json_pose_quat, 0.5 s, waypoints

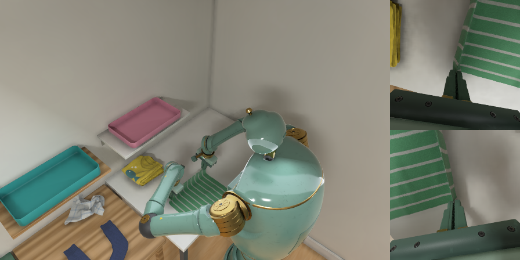R 457 -119 854, 16 -1 -99, 99 -3 16, 2. L 468 127 853, 17 -1 -99, -99 3 -17, 2. Base. Camera -213 731 2106, 49 -56 -67, -75 -66 1
{"right": {"position": [0.457, -0.119, 0.854], "rotation": [0.057, 0.714, 0.696, 0.054], "gripper": 0.002}, "left": {"position": [0.468, 0.127, 0.853], "rotation": [0.056, -0.695, 0.714, -0.062], "gripper": 0.002}, "base": [0.000, 0.000, 0.000]}

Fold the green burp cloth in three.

{"right": {"position": [0.432, -0.119, 0.851], "rotation": [0.113, 0.707, 0.689, 0.116], "gripper": 0.000}, "left": {"position": [0.443, 0.127, 0.852], "rotation": [0.110, -0.684, 0.710, -0.125], "gripper": 0.000}}
